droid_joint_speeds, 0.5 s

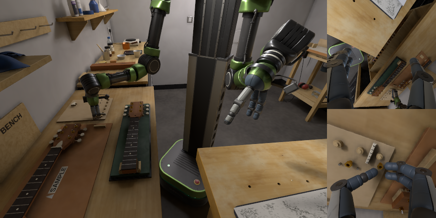R joints 13 11 83 -39 -98 -79, 512 -388 20, 9 -2 -100, 44 90 2, 13, tips 0 -16 130, 12 15 131, -12 14 130. L joints 32 -4 141 40 -92 149, 441 323 273, 27 -9 -96, 91 -31 29, 126, tips 0 75 145, 12 -74 147, -12 -74 147. Torso joints 756. Base. Camera 880 360 557, -67 -49 -56, -58 81 -2

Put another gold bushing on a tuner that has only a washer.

[0.00, 0.00, 0.00, 0.00, 0.00, 0.00, 0.98, 0.000, 0.011, 0.000, 0.000, -0.010, 0.000, 0.000, -0.010, 0.001, 0.00, 0.00, 0.00, 0.00, 0.00, 0.00, 0.00, 0.000, 0.000, 0.000, 0.000, 0.000, 0.000, 0.000, 0.000, 0.000, 0.000, 0.000, 0.000, 0.000]
